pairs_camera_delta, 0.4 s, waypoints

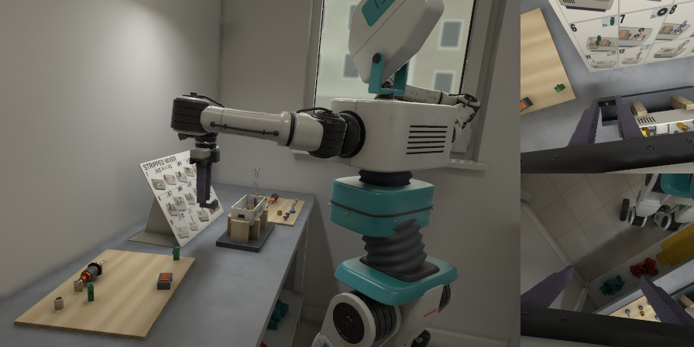R 446 -73 1411, -6 98 19, -82 6 -57, 128. L -184 79 1182, -6 98 19, 25 -17 95, 31. Base. Camera 486, 6 -98 -20

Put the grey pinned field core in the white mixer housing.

R: position x=+0 y=+0 z=+0 rotation rx=+0.0 ry=+0.0 rz=+0.1 | L: position x=+126 y=-25 z=+104 rotation rx=+0.1 ry=-0.4 rz=-0.2 grip=-31 | base forward=+0 left=+0 turn_left=+0.0
